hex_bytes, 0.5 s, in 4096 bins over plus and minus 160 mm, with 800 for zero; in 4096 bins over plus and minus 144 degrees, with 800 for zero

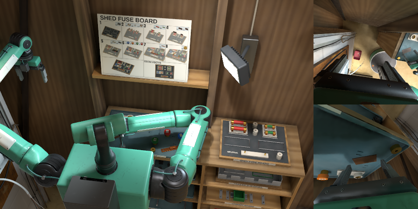R -234 1350 1192, -23 82 52, -91 0 -40, 86. L -608 1046 1277, 0 100 0, 99 0 -15, 110. Base. Camera 1387, -1 69 72, 100 2 0

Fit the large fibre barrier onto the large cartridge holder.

86D8028A68028007FF952800800800800800800000800800800
